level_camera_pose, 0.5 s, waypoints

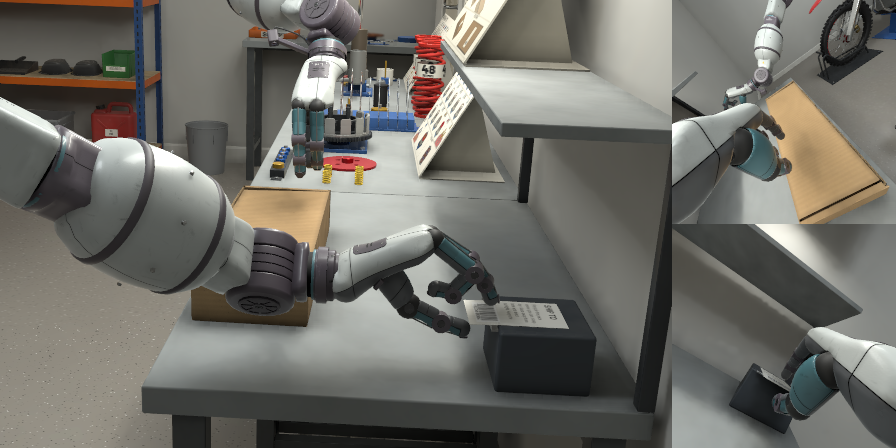R 176 400 993, 80 60 -4, 60 -80 -3, 16, tips 21 32 153, 23 83 155, 8 54 93. L -33 331 1466, 0 100 0, 6 0 100, 20, tips 22 -52 153, 30 -118 155, 6 -65 154. Base. Camera 1221, 1 29 96, 100 -4 0
R544600498580560496560420497016t500500500i500500500m500500500 L492583616500600500506500600020t500500500i500500500m500500500 B500500500

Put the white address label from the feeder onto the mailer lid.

R544600498580560496560420497003t500510500i501490500 L491583616499600500505500600015i500509500
